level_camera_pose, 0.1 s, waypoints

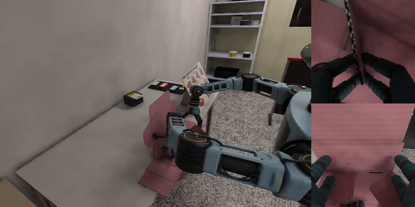R 179 639 863, -17 94 -30, 88 1 -48, 96, tips 19 -57 131, 19 56 131, -19 56 132, -19 -56 131. L 36 661 658, -12 99 2, 10 0 99, 0, tips 19 2 128, 19 -10 128, -19 -6 130, -19 4 130. Base. Camera 1501, -2 48 88, 100 5 0
R545660466483594470588501452096t500500500i500500500m500500500r500500500 L509665414488599502510500599000t500500500i500500500m500500500r500500500 B500500500

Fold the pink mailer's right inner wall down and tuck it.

R556662472473590465586505449087t500503500i500496500m500497500r500504500 L509669415487599502510500600000t500485491i500525486m500531480r500471479
